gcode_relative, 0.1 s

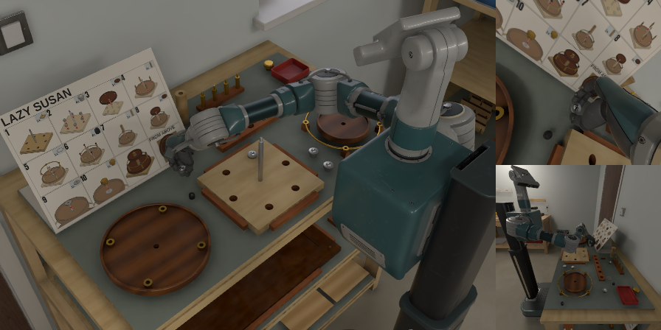R 570 141 57, 1 0 -100, 100 2 1, 20, tips 15 27 124, 24 62 126, 7 62 125, -10 40 61, -21 40 54. Base. Camera -296 688 1066, 53 -47 -70, -67 -74 0

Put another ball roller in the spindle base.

G91 G1 X-17.4 Y-4.4 Z4.1 A0.0 B0.0 C1.8 S5.2
M100 (little) -0.5 -0.2 -1.4
